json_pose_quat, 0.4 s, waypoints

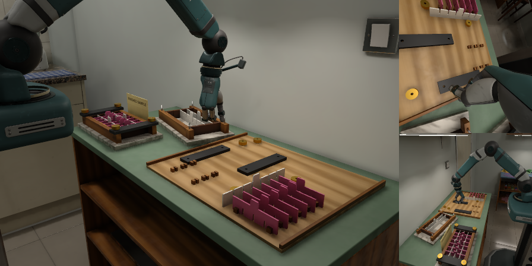R 591 -23 935, 38 34 -86, -75 -43 -50, 0, tips 47 49 117, 20 43 118, 5 40 110. Base. Camera -95 -826 1254, 58 74 -33, 78 -62 -1
{"arm": {"position": [0.591, -0.023, 0.935], "rotation": [0.248, -0.841, 0.473, -0.086], "gripper": 0.000, "thumb": [0.047, 0.049, 0.117], "index": [0.020, 0.043, 0.118], "middle": [0.005, 0.040, 0.110]}, "base": [0.000, 0.000, 0.000]}

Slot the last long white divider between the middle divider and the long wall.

{"arm": {"position": [0.548, -0.159, 0.935], "rotation": [0.222, -0.747, 0.612, -0.132]}}
